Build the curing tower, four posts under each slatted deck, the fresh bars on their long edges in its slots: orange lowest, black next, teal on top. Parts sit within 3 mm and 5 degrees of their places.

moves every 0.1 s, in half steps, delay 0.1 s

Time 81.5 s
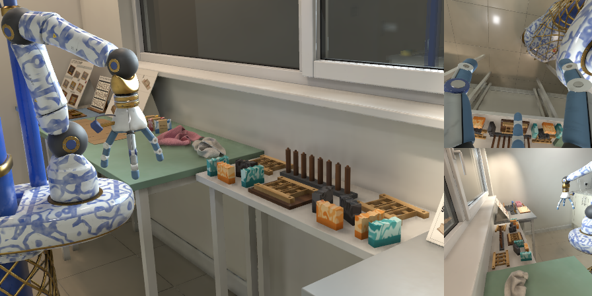C516 R442595568500600501477499597142t500418647i571541647m429541647e372509601

hold
B502498502
B508493506
B515486512
B523479518
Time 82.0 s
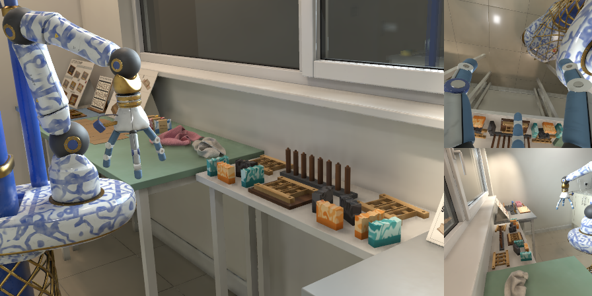C516 R443595567500600500476500597142t500418647i571541647m429541647e373509600

B530473524
B537468529
B543463534
B547460537
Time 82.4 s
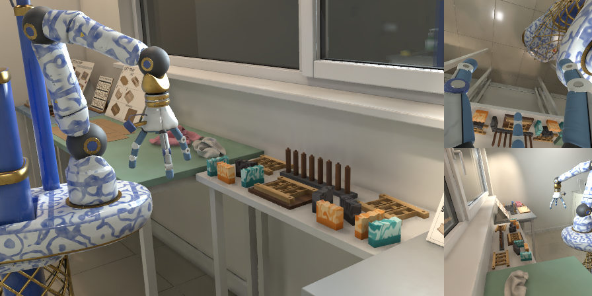C516 R464595564500600500468500595142t500418647i571541647m429541647e389509592

B550457540
B552456541
B553455541
B551456540
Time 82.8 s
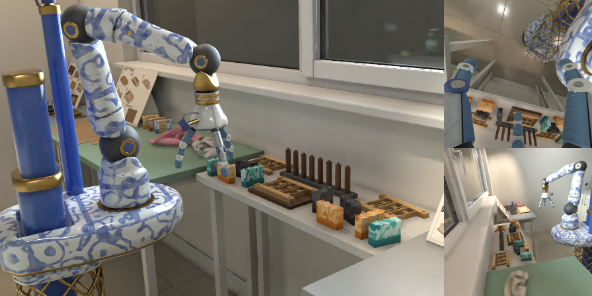C516 R495595563500600501458499591142t500418647i571541647m429541647e416509582

B549457539
B546460537
B542463533
B536468528
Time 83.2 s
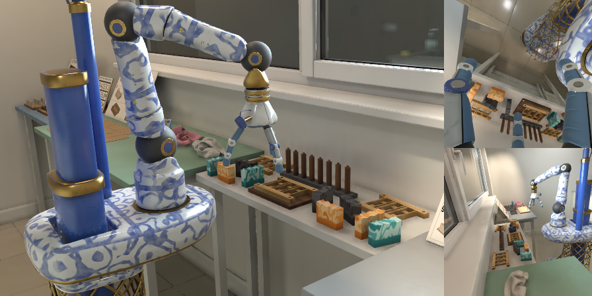C516 R524595565499600500448499585142t500418647i571541647m429541647e444509575

B529474523
B522481518
B515487512
hold
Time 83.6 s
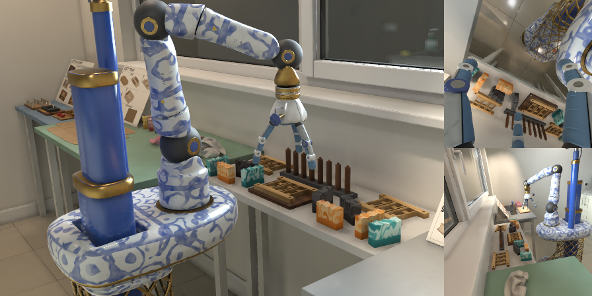C516 R540595567499600500442499582142t500418647i571541647m429541647e462509572

hold
hold
hold
hold
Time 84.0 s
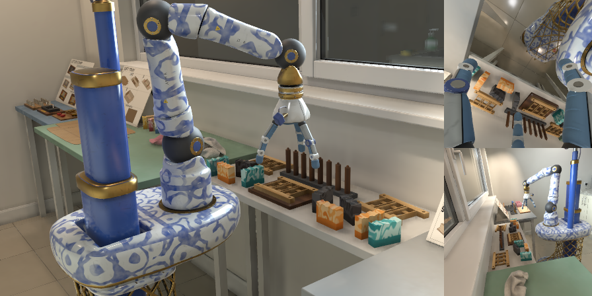C516 R541595568500600500442499581142t500418647i571541647m429541647e464509572

hold
hold
hold
R514514514500514500500t500505500i496498500m504498500
R527530525500530500500t500510500i491495500m509495500
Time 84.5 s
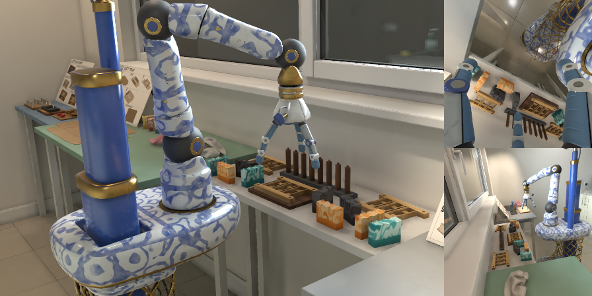C516 R541595568500600500442499581142t500418647i571541647m429541647e464509572

R535538533500550500500t500512500i490494500m510494500
R535538533501566498500t500510500i491495500m509495500
R535538533499574497500t500507500i491495500m509495500
R536538533499576497500t500505500i497498500m503498500
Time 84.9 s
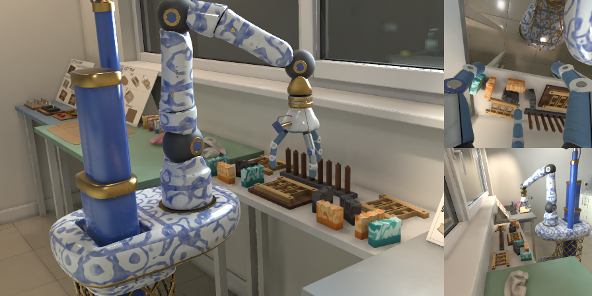C516 R548603575499600500479500598121t500432647i559534647m441534647e474506583

R535538533501574498500t500505500i497498500m503498500
R535540533501574498500t500500501i497498500m503498500
R533540532501574498500t500507501i483490500m517490500
R532542529501574498500t500500499i498499500m502499500
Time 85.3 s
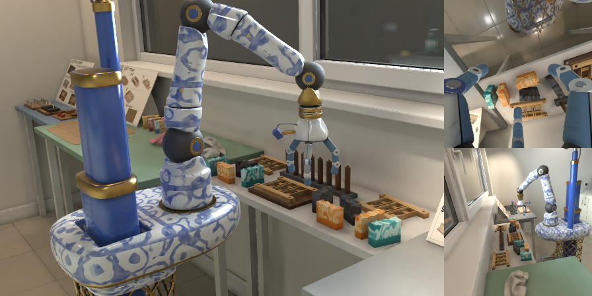C516 R555611581499600500528500596112t500436647i556532647m444532647e487507597

R530544527501574498500t500506499i493496500m507496500e553524563
R527548525501570498500t500499499i507504499m493504499
R520552521501552498500
R511550511501532498500
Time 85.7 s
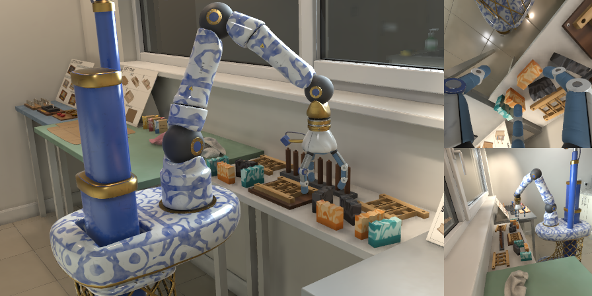C516 R562622588499600500577501564100t500440647i549528647m451528647e499513610

R507534505501516498500
R503516503501506498500
R499506502
hold
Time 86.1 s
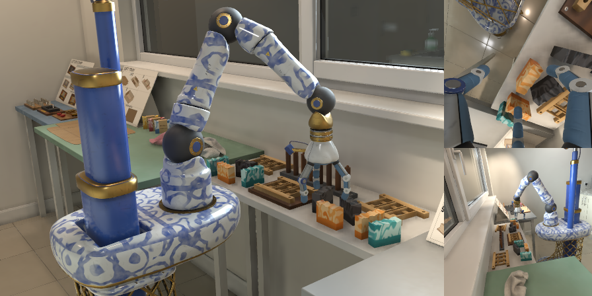C516 R563629589500600500584500555107t500438647i553531646m447531646e504516615

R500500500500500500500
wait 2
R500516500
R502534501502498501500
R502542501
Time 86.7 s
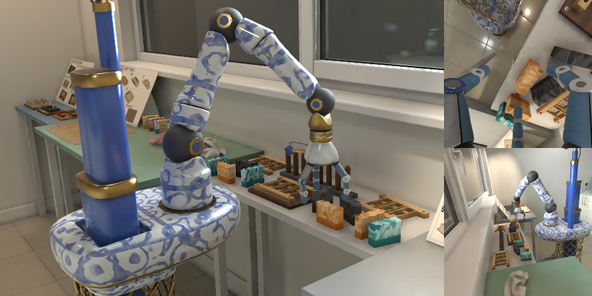C516 R563630589500600500584500555107t500438647i553531646m447531646e505516615

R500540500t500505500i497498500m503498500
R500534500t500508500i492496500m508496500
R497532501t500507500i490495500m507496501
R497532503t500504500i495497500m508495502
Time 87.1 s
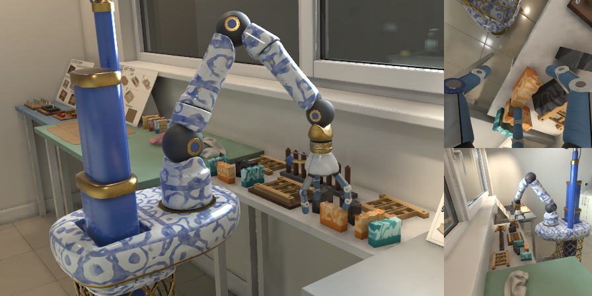C516 R564637589502600500583498555103t500442647i551529646m446531644e510519616

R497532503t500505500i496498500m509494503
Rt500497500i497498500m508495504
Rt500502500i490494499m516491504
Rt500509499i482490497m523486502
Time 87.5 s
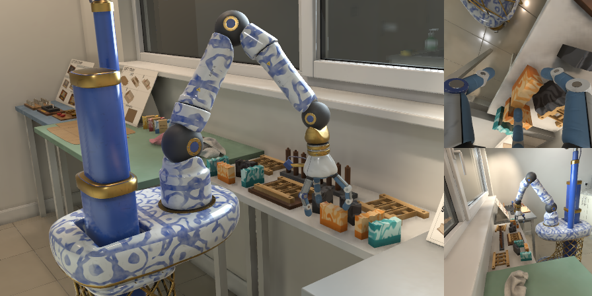C516 R564638589506600499583496555094t500448647i545526646m447530642e509518615

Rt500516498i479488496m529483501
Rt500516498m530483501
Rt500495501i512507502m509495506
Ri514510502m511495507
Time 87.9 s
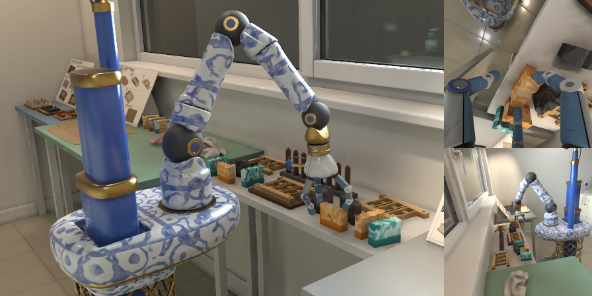C516 R565638589507600498583495555075t500460645i533517645m449528642e509518615

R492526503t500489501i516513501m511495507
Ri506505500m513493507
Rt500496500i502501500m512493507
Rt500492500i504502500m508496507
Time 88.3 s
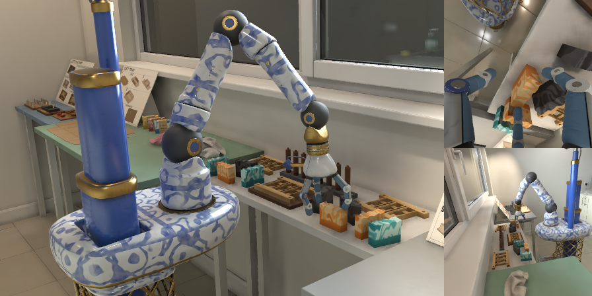C516 R564638589507600498583495555092t500450647i546527647m449529643e508518615

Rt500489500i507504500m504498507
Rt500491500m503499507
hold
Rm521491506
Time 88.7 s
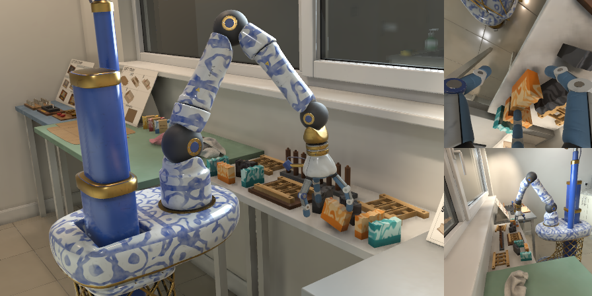C516 R564638589508600498583495555109t500441647i551529647m438535646e509518616

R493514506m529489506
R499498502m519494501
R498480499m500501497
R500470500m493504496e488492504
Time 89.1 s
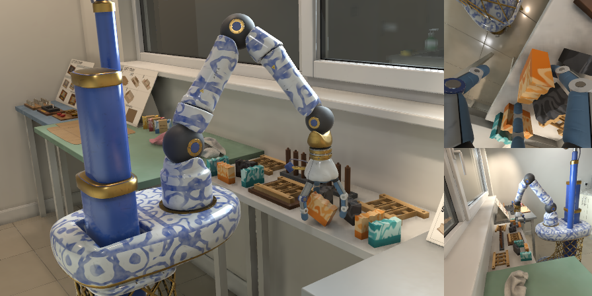C516 R563641590501600500583499555102t500438647i553531647m454527651e512520616

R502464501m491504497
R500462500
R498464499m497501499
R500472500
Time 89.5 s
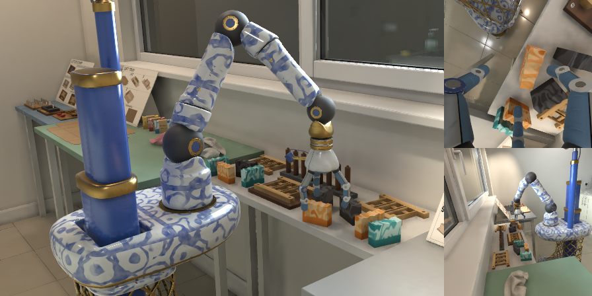C516 R563633589500600501583500555107t500438647i553531647m447531647e508518616

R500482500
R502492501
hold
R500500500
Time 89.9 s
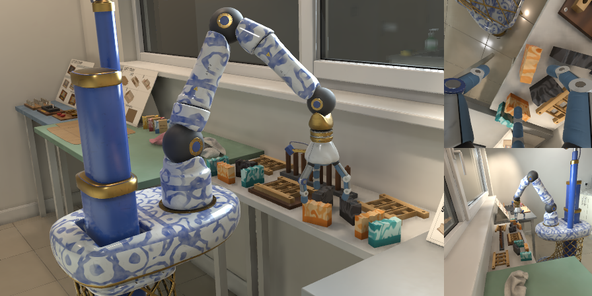C516 R563629589500600501583500555108t500438647i553531647m446531647e505516615

hold
hold
hold
R484480509500482500500
R468464516500466500500
